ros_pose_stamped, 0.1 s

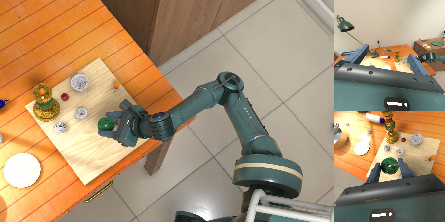R 507 -299 154, 73 -9 -68, -14 -99 -1, 48. L 435 83 493, 67 -74 -7, -73 -62 -29, 110. Base. Camera 410 213 1687, -4 -36 -93, -97 -19 12
right_pose: {position: {x: 0.5073, y: -0.2988, z: 0.1540}, orientation: {x: 0.914, y: -0.064, z: 0.400, w: 0.023}}
right_gripper: {position: 0.0482}
left_pose: {position: {x: 0.4355, y: 0.0835, z: 0.4934}, orientation: {x: 0.616, y: -0.394, z: 0.657, w: 0.183}}
left_gripper: {position: 0.1100}
base: {forward: 0.0000, left: 0.0000, turn_left: 0.000}

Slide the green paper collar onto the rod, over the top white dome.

right_pose: {position: {x: 0.4972, y: -0.3375, z: 0.1730}, orientation: {x: 0.911, y: -0.094, z: 0.399, w: 0.043}}
right_gripper: {position: 0.0434}
left_pose: {position: {x: 0.4353, y: 0.0833, z: 0.4935}, orientation: {x: 0.616, y: -0.394, z: 0.657, w: 0.183}}
base: {forward: -0.0001, left: 0.0000, turn_left: 0.000}
